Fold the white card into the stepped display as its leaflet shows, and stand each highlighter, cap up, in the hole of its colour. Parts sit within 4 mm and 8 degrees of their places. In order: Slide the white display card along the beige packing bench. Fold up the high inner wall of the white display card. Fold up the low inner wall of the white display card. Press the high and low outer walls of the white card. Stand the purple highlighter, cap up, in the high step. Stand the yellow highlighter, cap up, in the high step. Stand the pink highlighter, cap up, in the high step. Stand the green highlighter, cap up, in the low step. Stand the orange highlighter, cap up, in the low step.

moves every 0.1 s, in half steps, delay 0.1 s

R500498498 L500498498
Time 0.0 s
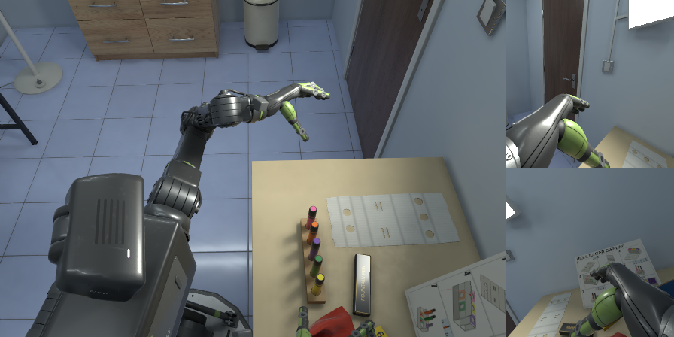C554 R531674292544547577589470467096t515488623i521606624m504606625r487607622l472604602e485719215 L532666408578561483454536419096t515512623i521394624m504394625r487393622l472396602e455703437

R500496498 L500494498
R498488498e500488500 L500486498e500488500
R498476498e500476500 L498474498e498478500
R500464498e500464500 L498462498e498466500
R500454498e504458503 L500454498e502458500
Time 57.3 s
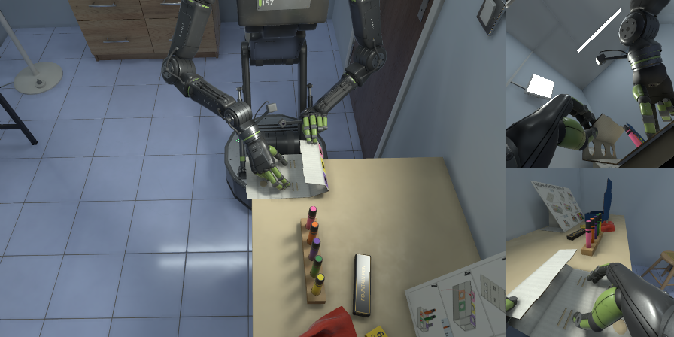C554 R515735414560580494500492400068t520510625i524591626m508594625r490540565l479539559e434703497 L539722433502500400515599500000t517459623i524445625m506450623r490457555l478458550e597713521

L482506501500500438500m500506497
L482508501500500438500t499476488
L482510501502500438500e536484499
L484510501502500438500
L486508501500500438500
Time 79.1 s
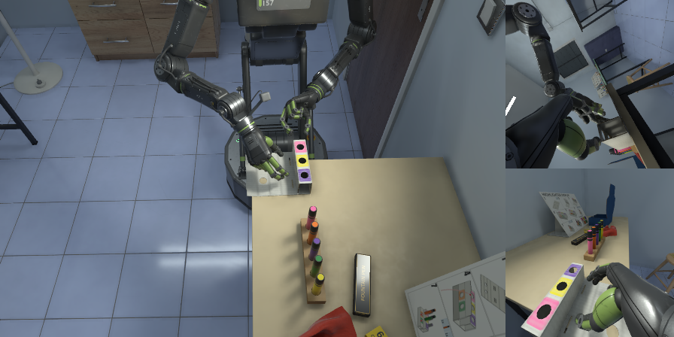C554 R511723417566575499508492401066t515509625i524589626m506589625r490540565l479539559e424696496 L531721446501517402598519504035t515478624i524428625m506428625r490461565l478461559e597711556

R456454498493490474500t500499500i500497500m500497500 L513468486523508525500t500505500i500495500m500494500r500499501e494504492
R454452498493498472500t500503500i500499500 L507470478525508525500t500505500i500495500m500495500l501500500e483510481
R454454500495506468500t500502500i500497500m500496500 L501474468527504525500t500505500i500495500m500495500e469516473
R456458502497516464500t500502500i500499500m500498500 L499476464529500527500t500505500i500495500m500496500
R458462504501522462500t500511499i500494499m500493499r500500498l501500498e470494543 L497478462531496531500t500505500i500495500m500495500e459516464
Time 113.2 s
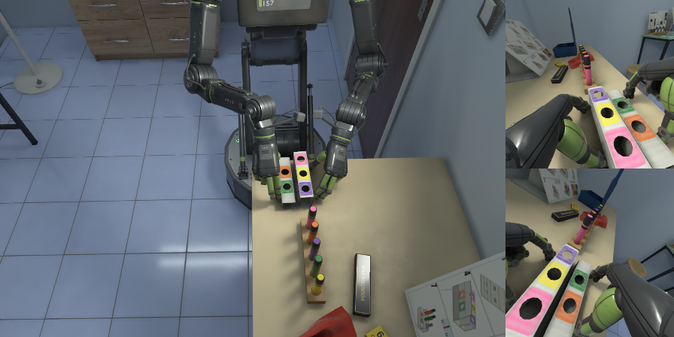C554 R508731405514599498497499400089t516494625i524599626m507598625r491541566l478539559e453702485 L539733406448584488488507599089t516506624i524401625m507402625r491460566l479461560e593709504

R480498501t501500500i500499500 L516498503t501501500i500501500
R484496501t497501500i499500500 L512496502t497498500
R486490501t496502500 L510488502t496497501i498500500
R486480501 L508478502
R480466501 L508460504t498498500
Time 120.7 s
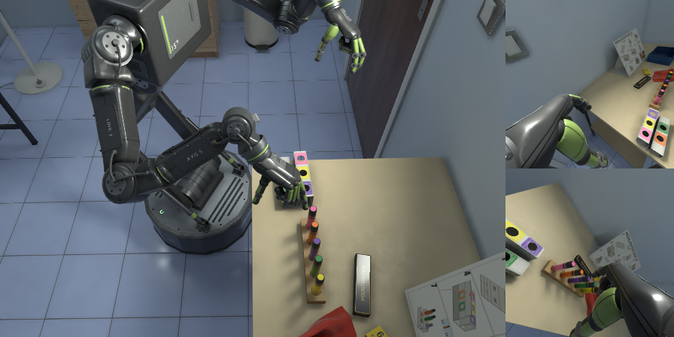C554 R511692363493591459599500483071t515488623i515605624m506544575r491541566l478539559e423678372 L553669462479590462413500548088t515505624i524402625m506402625r491460566l479461560e525684539

hold
hold
hold
hold
hold
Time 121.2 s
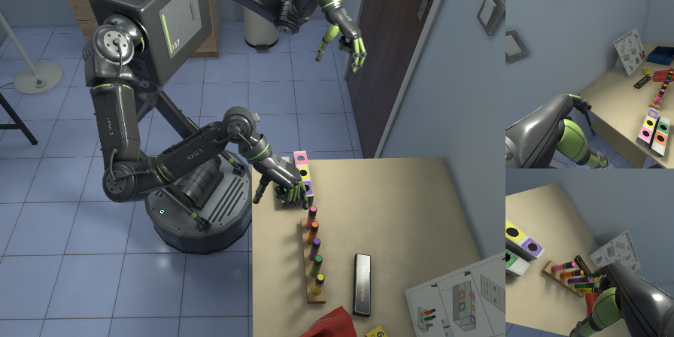C554 R510692363493591459599500483071t515488623i515605624m506544575r491541566l478539559e423678372 L553669462479590462413500549088t515505624i524402625m506402625r491460566l479461560e526684538

hold
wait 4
R508500494t500510501i500490502
R520502483500502500500t500516501i500482502
R536506468498504501500t500515501i500483501
R548512458t500512500i500488500
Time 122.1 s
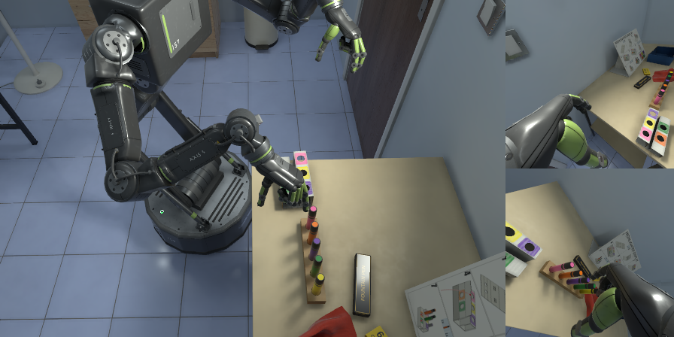C554 R514693360493591459598500482053t515500624i515592626m506544575r491541566l478539559e426678372 L553669462479590462413500548088t515505624i524402625m506402625r491460566l479461560e525684538

R556520451497504499500t500513500i500488500
R553524450497504499500t500513500i500487500
R541526461t500512500i500488500
R529524474t500509500i500495500
R515518486t500498500
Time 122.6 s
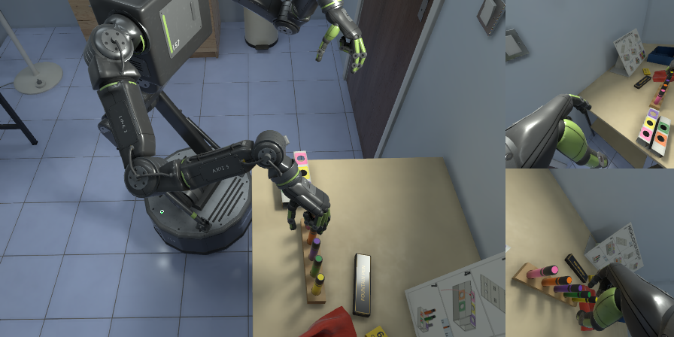C554 R526699348491591458598501479027t515517625i515575625m506543574r491541566l478539559e435677375 L553669462479590462413500548088t515505624i524402625m506402625r491460566l479461560e525684538

R506512495t500503499i500493499m500500499r500500499l501500499
R502506499t500500499i500498500m500500499r499500500l501500500
Rt500507499i500495499r500500499l500500499
R498498501500502500500t500502500i500502500m500500501r500500501l500500501
Rt500503500i500497499m500501500r500499500l500499500
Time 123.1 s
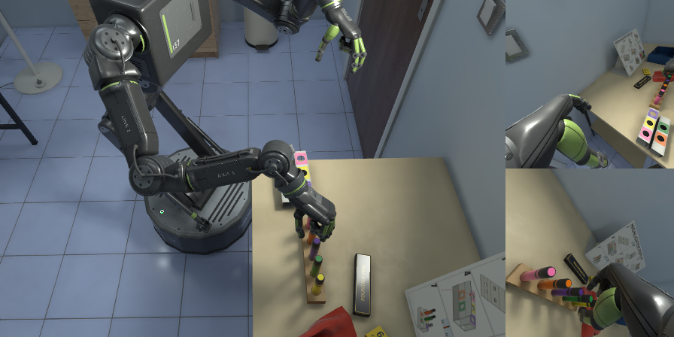C554 R529702346491590458598500479019t515522624i515569625m506543573r490540565l479539559e437678376 L553669462479590462413500548088t515505624i524402625m506402625r491460566l479461560e525684538

R499496503t500498501i500502501m500500501r500500501l500500501
R499498503t500502500i500497500m500500499r500500499l500500499
R506504499t500499501i500502501m500500501r500500501l501500500
R513514498i499500500
R511528499t500504499i500496499m500501500r499500500
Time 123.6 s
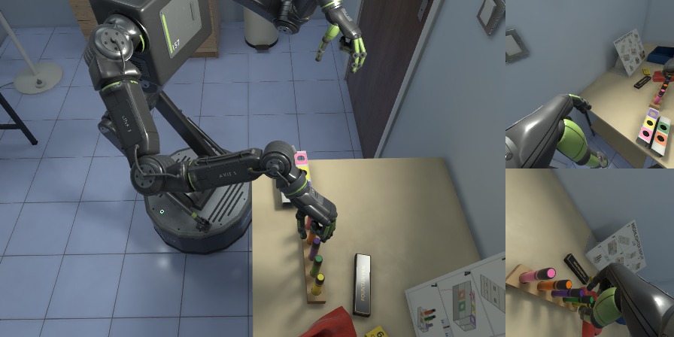C554 R530704346491590458598500478019t515523624i516570625m506543574r490540566l479539559e438678376 L553669462479590462413500548088t515505624i524402625m506402625r491460566l479461560e525684538

R504540500t500502500i500499500m500500501
R498536501t500506499i500496499m500500499r500500499
R498522501t501508499i501493499m500500497r500500497l500500498
R498510501t500499500i499500500m500500501r501500500l500501500
Rt500497501m500500501r500500501l500500501
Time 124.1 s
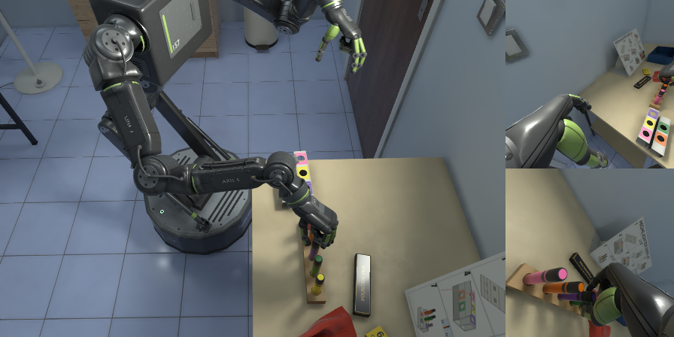C554 R531712345491590458598500479009t516530624i516564624m506544572r490540564l479539558e438681378 L553669462479590462413500549088t515505624i524402625m506402625r491460566l479461560e525684538

R499498503i499504501m500500502
Rt500504500i500497500
Rt500506500
Rt500506500i500495500
Rt500505500i500496500
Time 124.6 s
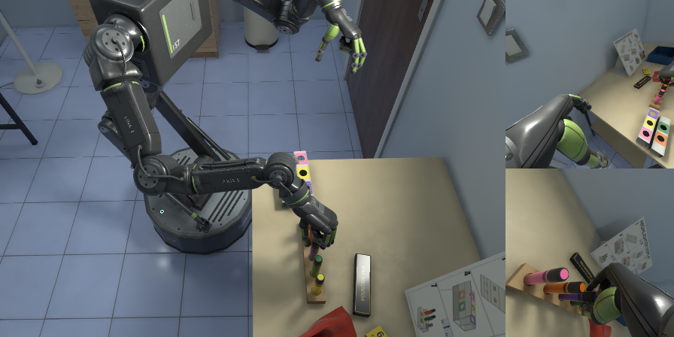C554 R531712345491590458598500479009t515530624i515565625m506543574r490540566l479539560e438681378 L553669462479590462413500549088t515505624i524402625m506402625r491460566l479461560e525684538

Rt500505500i501496500
Rt500503499i500497499
Rt500507498i501492498m500500498r500501498l500500498
Rt501512496i502488496m500500497r500500497l501500497
Ri502488496m500500497
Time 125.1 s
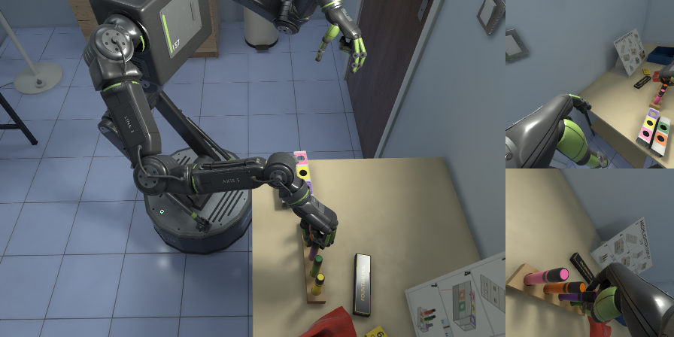C554 R531712345491590458598500479006t515532625i515563625m506544573r490540565l479539559e438681378 L553669462479590462413500549088t515505624i524402625m506402625r491460566l479461560e525684538

Rt501513496i502487496m500500497r500500497l501501497
Rt501513496m500500497r500500497
Rm500500497l500500498
Rm500500497r500500497l500500498
R498492501
R498486501m500500497r500501497l500501498
R498468501
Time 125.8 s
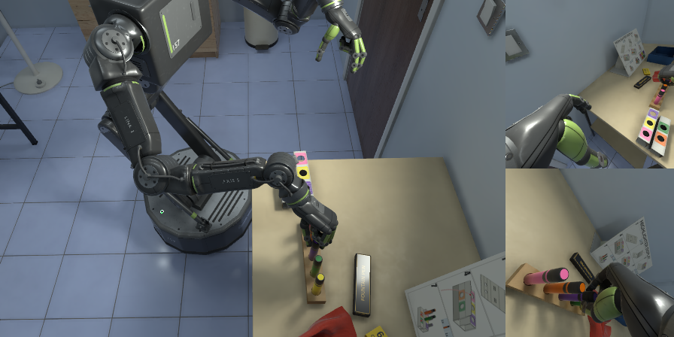C554 R531712345491590458598500479005t515533624i515562625m507544567r490540560l479540554e438680378 L553669462479590462413500549088t515505624i524402625m506402625r491460566l479461560e525684538

R496446502m500500497r500501498l500501498
R496420502
R498398501
R498394510498498501500m500501498r499501499l500501499
R498402526498496501500
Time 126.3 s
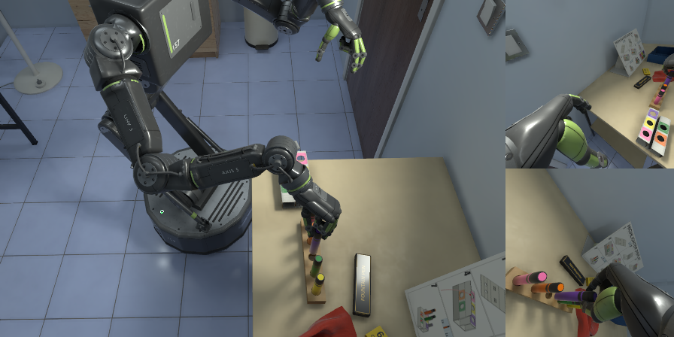C554 R531695345491590458598500479005t515533624i515562625m507544564r490541557l478541552e440675376 L553669462479590462413500549088t515505624i524402625m506402625r491460566l479461560e525684538

R495428552500492500500
R493458580500486500500r500502499
R494484602500482500500e503508505
R492500612500480500500
R492518612501480502500
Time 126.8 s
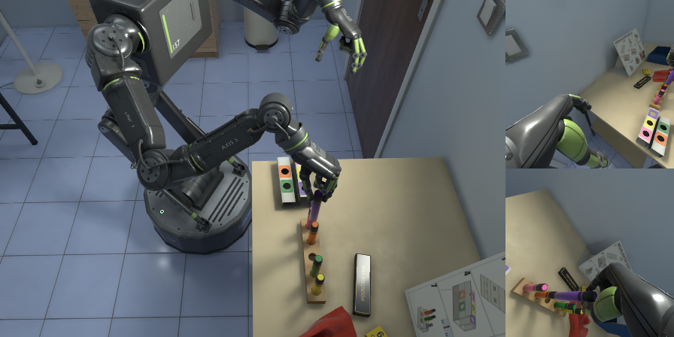C554 R530679362496590457599499489006t515533624i515562625m507545562r490543556l478542551e443671375 L553669462479590462413500549088t515505624i524402625m506402625r491460566l479461560e525684538

R492538607501480502500
R494552593500484500500
R494560577502488499500
R496554554503490501500
R497536529
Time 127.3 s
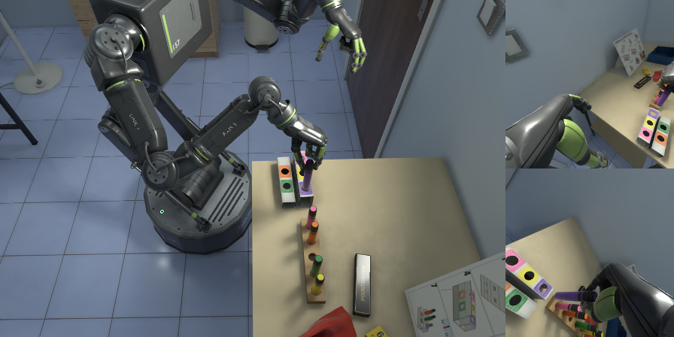C554 R529691389502590457600500505006t515533624i515562625m507545562r490543556l478542551e443680380 L553669462479590462413500549088t515505624i524402625m506402625r491460566l479461560e525684538

R497518513500498500500
hold
hold
hold
hold
hold
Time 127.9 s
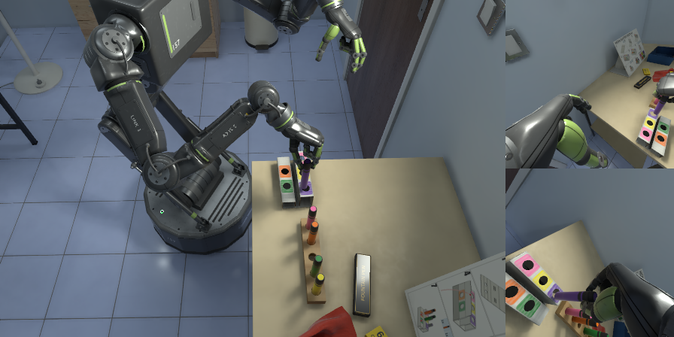C554 R529696393503590457600500508006t515533624i515562625m507545562r490543556l478542551e442683382 L553669462479590462413500549088t515505624i524402625m506402625r491460566l479461560e525684538

R499498498
R498498496
hold
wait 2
R501502506504500498500
R504506512505500497500
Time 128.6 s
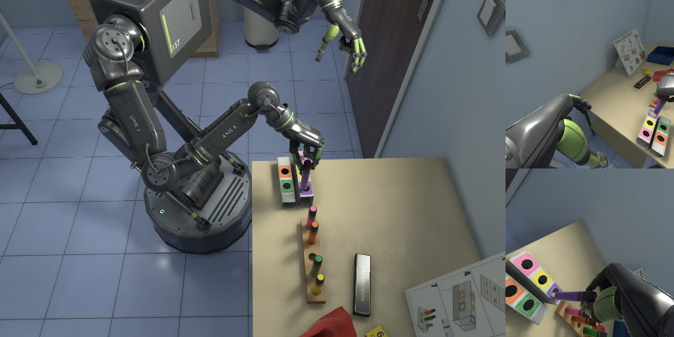C554 R529696392503590457600500508006t515533624i515562625m507545562r490543556l478542551e441683382 L553669462479590462413500549088t515505624i524402625m506402625r491460566l479461560e525684538

R505508506
R505510497
R504512494
R504512494
R501510497
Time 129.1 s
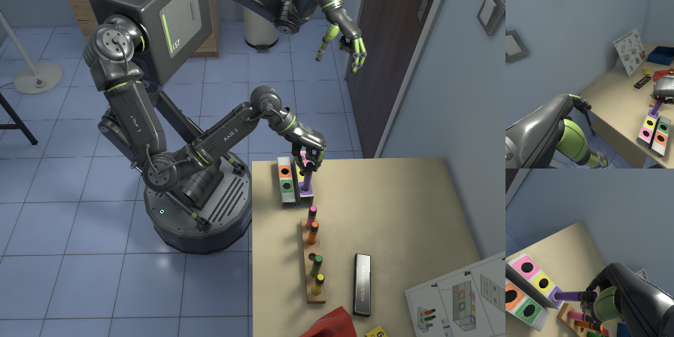C554 R531700392504591459600499508006t515533624i515562625m507545562r490543556l478542551e441684383 L553669462479590462413500548088t515505624i524402625m506402625r491460566l479461560e525684538

R496508502
hold
hold
hold
R500514500t502513496
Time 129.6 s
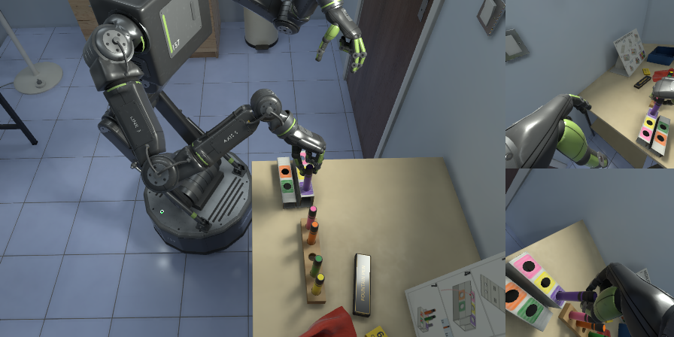C554 R531701392504591459600499508006t515533624i515562625m507545562r490543556l478542551e440685383 L553669462479590462413500549088t515505624i524402625m506402625r491460566l479461560e525684538

R500534500
R498546501502500499500
R498546501
R500536500
R500522500t501510497i501490497
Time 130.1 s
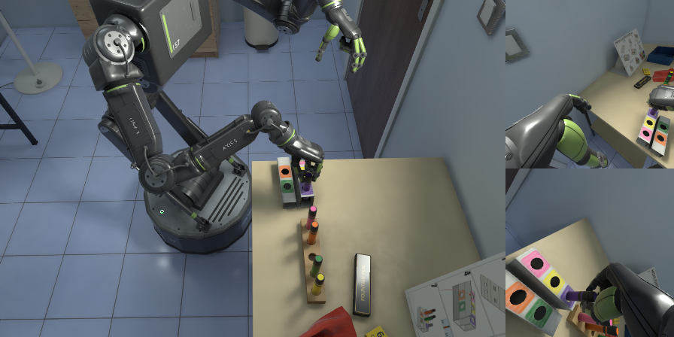C554 R531712392504592460600499508006t516533624i515562625m507545562r490543556l478542551e437688384 L553669462479590462413500548088t515505624i524402625m506402625r491460566l479461560e525684538

Rt500503499i500497499
Rt500499500i500501500
R498500501t500497500i500503500
R498500501t500496500i500504500
hold
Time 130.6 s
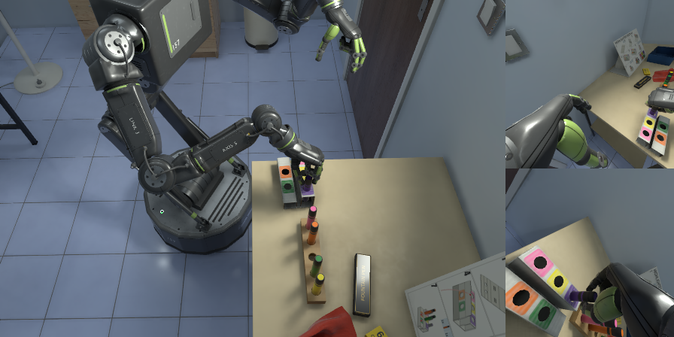C554 R531714392504592460600499508009t515531624i515565625m507545562r490543556l478542551e437689385 L553669462479590462413500549088t515505624i524402625m506402625r491460566l479461560e525684538

Rt500497500i500501500m500499503r500499502l500499501
Rt500498500m500499506r500496504l501497503
Rm500500507r500499505l500499504
Rt500499500m500500503r500499503l500499503
Rm499500506r500501504l500501504
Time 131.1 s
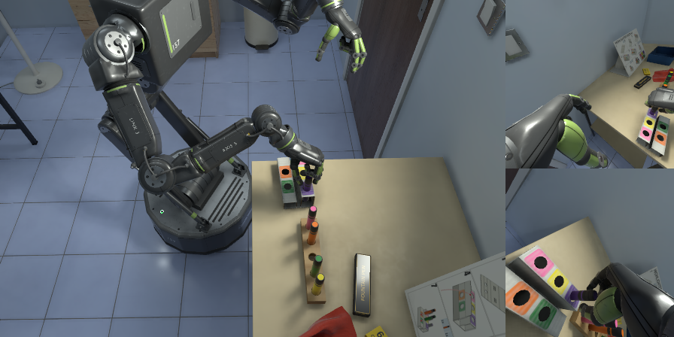C554 R531714392504592460600499508013t515527624i515567625m507544568r490541560l478540554e437690385 L553669462479590462413500549088t515505624i524402625m506402625r491460566l479461560e525684538

Ri500501500l501499504
Rm500500505r500501503l501499504
R498496501t500497500i500503500m500500502r500500502
R498488501
R498476501t500497500i500502500r500499501
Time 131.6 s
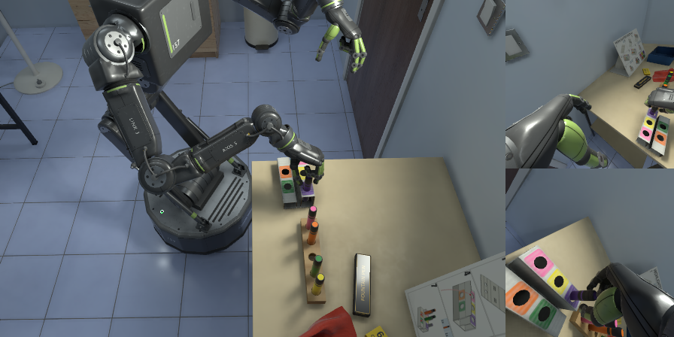C554 R531714392504592460600499508016t515525624i515569625m506543574r490542564l479539559e437689385 L553669462479590462413500549088t515505624i524402625m506402625r491460566l479461560e525684538

R498460496t500498500r500499501
R496448488500502500500
R496442466498506501500r500499501
R497448441498510501500
R499462415498514501500
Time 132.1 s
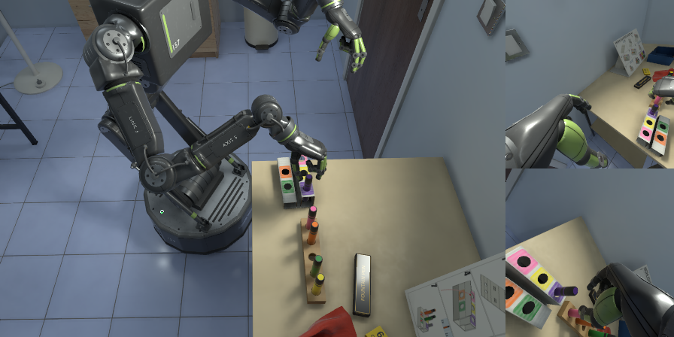C554 R531702387503591459600499505019t515523624i515570625m506543574r490540566l479539559e439685383 L553669462479590462413500549088t515505624i524402625m506402625r491460566l479461560e525684538

R502478398498518501500
R500488386496520500500
R501492383496518500500
R500494381498518501500
R501496383497520499500
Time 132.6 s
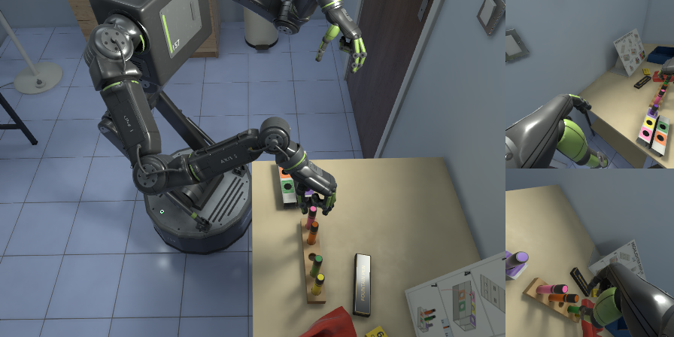C554 R531697357495590457599500488019t515523624i515570625m506543574r490540566l479539559e438678377 L553669462479590462413500548088t515505624i524402625m506402625r491460566l479461560e525684538

R500498390496520500500
R500502399496516500500
R502508416497514499500
R500516435497512499500
R501516457497508499500
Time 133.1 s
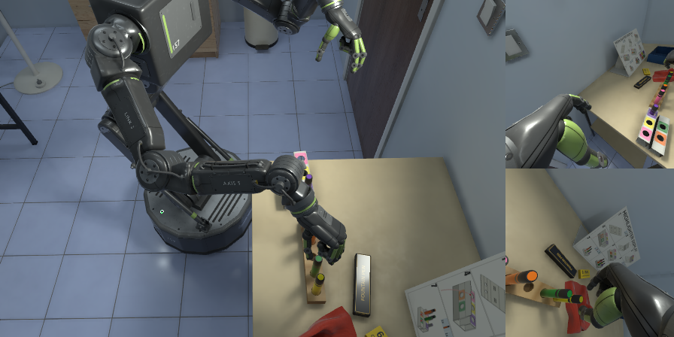C554 R531699329487590458596500472019t515523624i515570625m506543574r490540566l479539559e442672375 L553669462479590462413500548088t515505624i524402625m506402625r491460566l479461560e525684538

R500510473497504499500
R499502489
R499498498
hold
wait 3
R498498505
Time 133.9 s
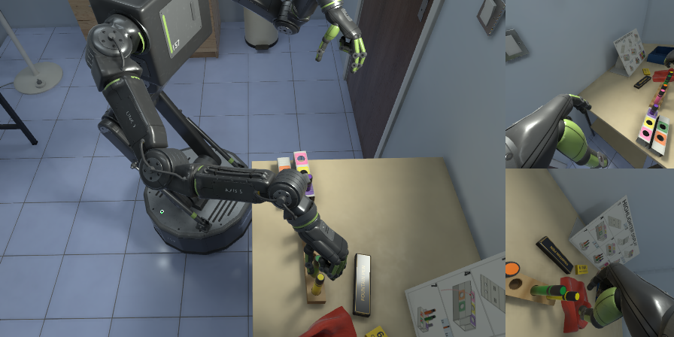C554 R531701323487589457595499469019t515523624i515570625m506543574r490540566l479539559e444671376 L553669462479590462413500548088t515505624i524402625m506402625r491460566l479461560e525684538

hold
hold
R499496503
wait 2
R499512503
R496526502t500501500
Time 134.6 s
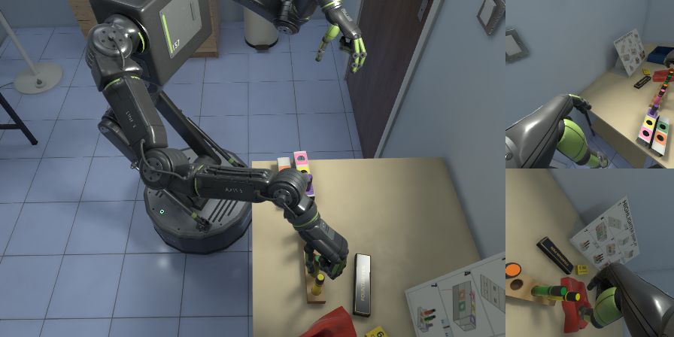C554 R531701324487589457595499469019t515523624i515570625m506543574r490540566l479539559e444671376 L553669462479590462413500549088t515505624i524402625m506402625r491460566l479461560e525684538

R496538502t500505499i500495499m500500499r500500499
R496540502t500501500i499500500m500500501r500501500
R496534502t500504499i500496499m500500499e501506502
R498522501t500498500i500502500m500500501r500500501
R498508501t500503499i500496499m500500499r500500499
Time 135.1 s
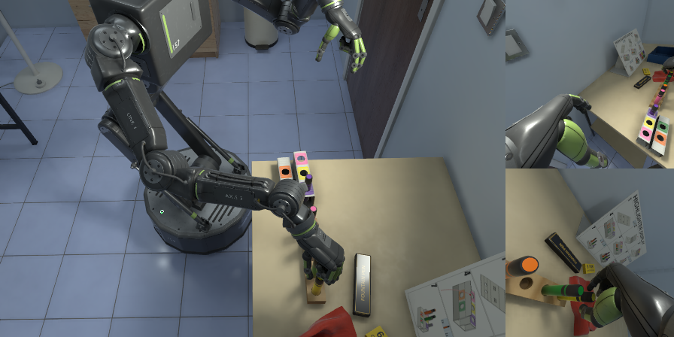C554 R531712323487589457595499469014t515526624i515568625m506543573r490541566l479539559e443674377 L553669462479590462413500549088t515505624i524402625m506402625r491460566l479461560e525684538

Rt501508499i501492499m500500497r500500497l500501498
Rt501512498i501489498l501500497
Rt500500501i500500501m500500502r500500501l500500501
Rm500500503
Rt500501499i500497499m500500501r500500501l500500501
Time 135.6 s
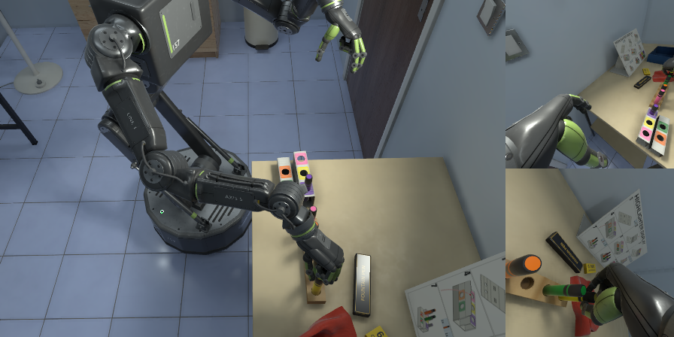C554 R531713324487589457595499470008t516530624i516564625m506543573r490540565l479539558e443674377 L553669462479590462413500549088t515505624i524402625m506402625r491460566l479461560e525684538

Rt501510497i501489497m500500497r500500497l501500497
Rt501512497i501488497l501501497
Ri501491498m500500497r500500497
Rm500500497r500500497l501500498
Ri502490497m500500497l500500498
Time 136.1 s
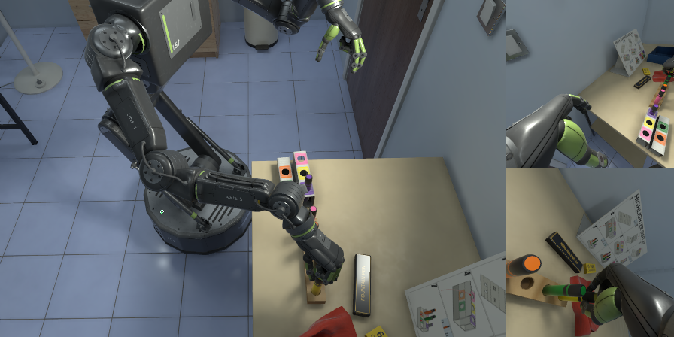C554 R531713324487589457595499469006t516532623i515562625m506543569r490540562l479540556e443674377 L553669462479590462413500549088t515505624i524402625m506402625r491460566l479461560e525684538

Ri502489497m500500497r500500497l500500498
Rm500500497r500500497l500500498
hold
R499496503t500511497m500500497r500501498l500501498
R499490503
R498480501
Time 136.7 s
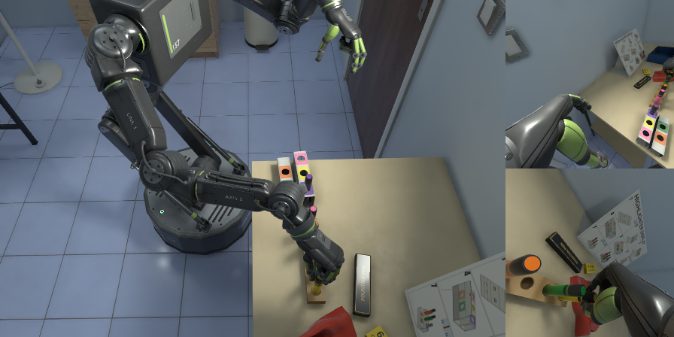C554 R531712324487589457595499469006t516532623i516562625m507543565r491540558l479540553e443674377 L553669462479590462413500549088t515505624i524402625m506402625r491460566l479461560e525684538

R498460501t500510497m500501499r499501499l500501499
R498440501
R498416501
R497400504t501510497m500501499r500501499
R497396511
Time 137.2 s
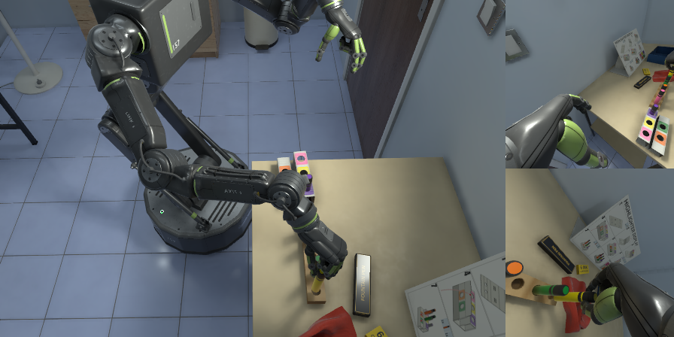C554 R531700323487589457595499470006t515532623i516562625m507544563r490542557l478541551e444670375 L553669462479590462413500549088t515505624i524402625m506402625r491460566l479461560e525684538

R498404523501496502500
R499430550501492502500
R496458576500488500500
R494482598500484500500
R496492612500482500500
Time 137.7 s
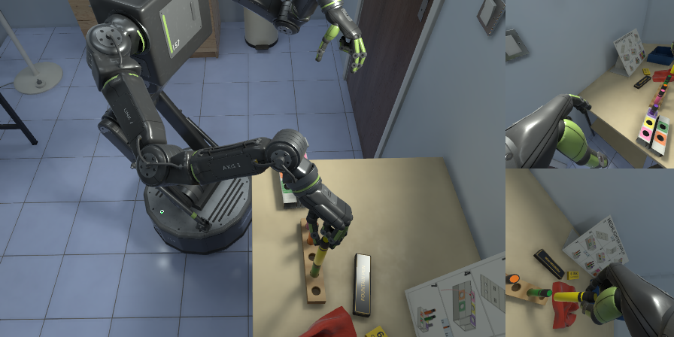C554 R531679334489589456597500475006t515532623i516562625m507545562r490542556l478541551e445664373 L553669462479590462413500549088t515505624i524402625m506402625r491460566l479461560e525684539

R496498616500480500500
R496500616501480502500e499518507
R496500619501480502500
R496500619501480502500
R497500618502480499500
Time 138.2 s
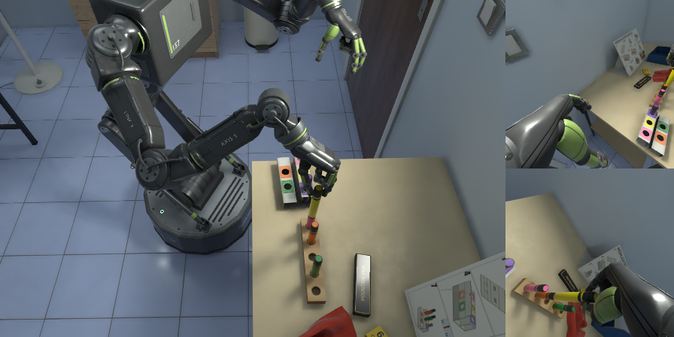C554 R530678364497589454600500493006t515532623i516562625m507545562r490542556l478541551e443670375 L553669462479590462413500549088t515505624i524402625m506402625r491460566l479461560e526684538

R495500615502482499500
R495500615501482502500
R497500609501482502500
R497510591500484500500
R496522567500488500500
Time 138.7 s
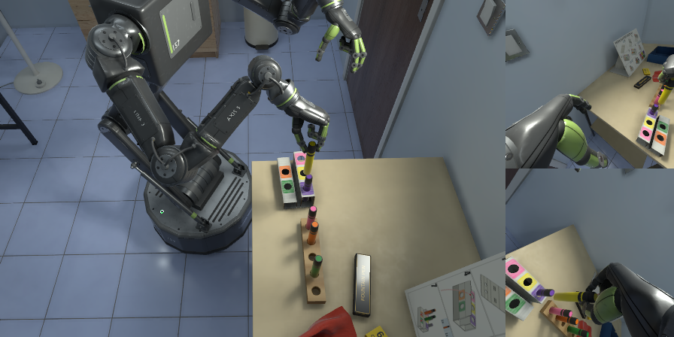C554 R530679396505589455599500511006t515532623i516562625m507545562r490542556l478541551e450674381 L553669462479590462413500549088t515505624i524402625m506402625r491460566l479461560e526684538

R497536538
R497548517502496499500
R497552504502498499500
R497548499
R497534499
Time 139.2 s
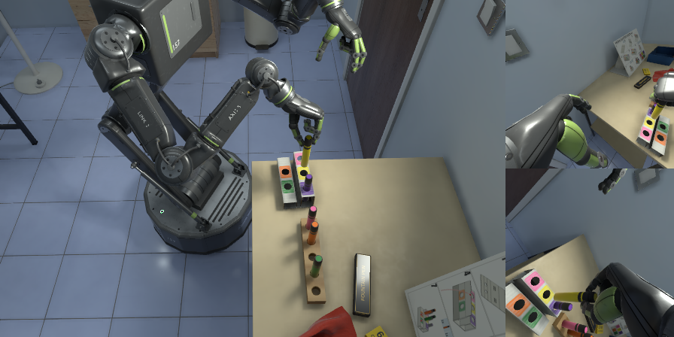C554 R530691406508589455598500517006t515532623i516562625m507545562r490542556l478541551e447682385 L553669462479590462413500549088t515505624i524402625m506402625r491460566l479461560e526684538

R498522501
hold
hold
R497498499
hold
hold
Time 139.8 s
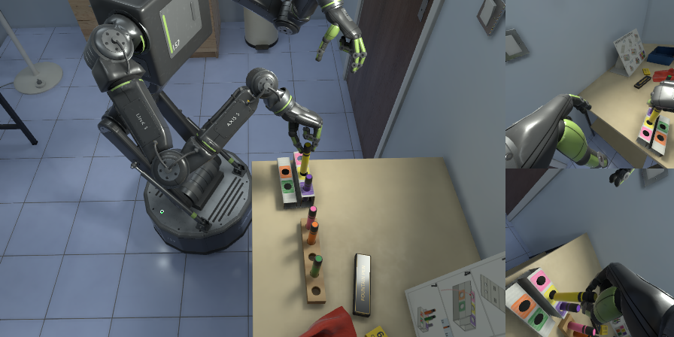C554 R530695405508589456598500517006t515532623i516562625m507545562r490542556l478541551e446684385 L553669462479590462413500549088t515505624i524402625m506402625r491460566l479461560e526684538

hold
R497498499
hold
R497498499t502510497
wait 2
R496504506501500497500
R495512512503500496500
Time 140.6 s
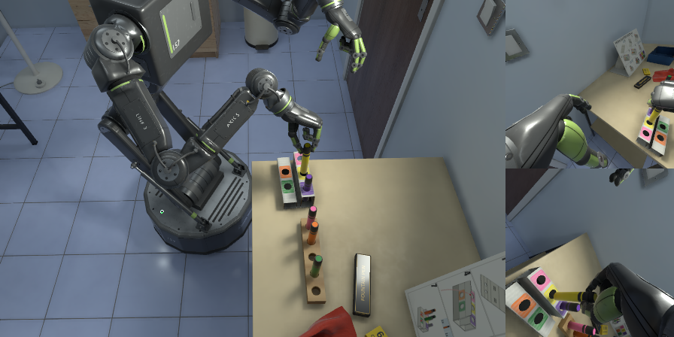C554 R530695405508589456598499517006t516532624i516562625m507545562r490542556l478541551e446684385 L553669462479590462413500549088t515505624i524402625m506402625r491460566l479461560e526684538

R496514506504500498500
R501512497
R505512493
R505512493
R501510497
